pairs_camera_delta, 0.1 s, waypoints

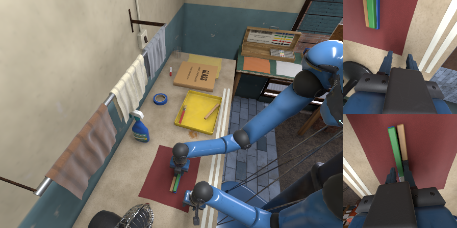R 44 318 992, 1 66 75, -96 -21 20, 24. L 87 441 876, -16 62 77, 95 32 -6, 40. Base. Camera 1845, -1 -66 -75

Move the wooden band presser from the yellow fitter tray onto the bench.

R: position x=+2 y=-18 z=-11 rotation rx=+0.1 ry=+0.1 rz=-0.1 | L: position x=+0 y=+0 z=+1 | base forward=+0 left=+0 turn_left=+0.0
